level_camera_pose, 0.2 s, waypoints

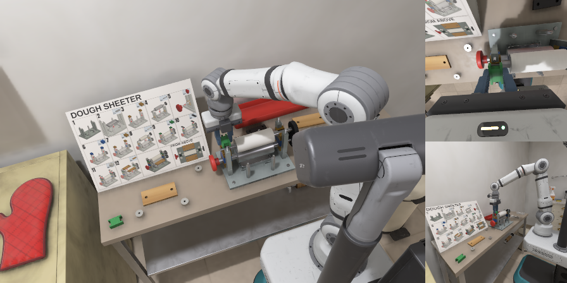R -43 770 676, 0 100 0, 96 0 29, 26. Base. Camera 1697, -8 75 65, 99 10 0
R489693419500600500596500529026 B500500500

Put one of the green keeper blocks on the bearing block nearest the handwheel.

R489694419500600500596500529000
